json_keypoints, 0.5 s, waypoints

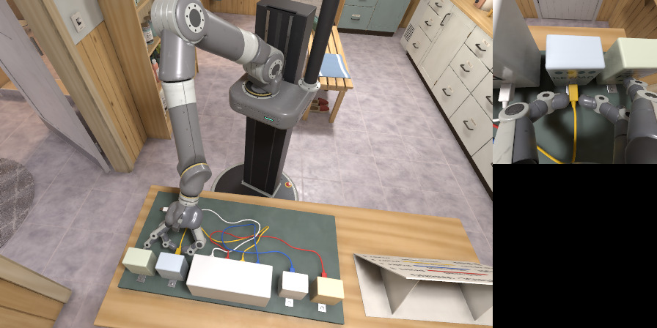R 679 39 58, 60 9 -80, 27 -96 9, 14, tips 0 -21 158, 30 94 176, 0 16 160, -30 95 176. Base. Camera 850 355 886, -56 -28 -78, -49 87 4
{"arm": {"points": [607.0, 27.8, 153.4, 674.3, 55.5, 56.4, 683.5, 22.4, 59.5], "thumb": [0.0, -21.5, 157.9], "index": [30.3, 94.4, 176.4], "middle": [0.0, 16.3, 159.7], "ring": [-30.3, 94.6, 176.1]}, "base": [0.0, 0.0, 0.000]}

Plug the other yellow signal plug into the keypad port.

{"arm": {"points": [600.6, 23.1, 151.8, 667.0, 51.6, 54.3, 676.9, 18.5, 57.6], "index": [30.3, 94.1, 176.9], "middle": [0.0, 15.6, 159.5], "ring": [-30.3, 94.9, 176.5]}, "base": [-0.1, 0.0, -0.001]}
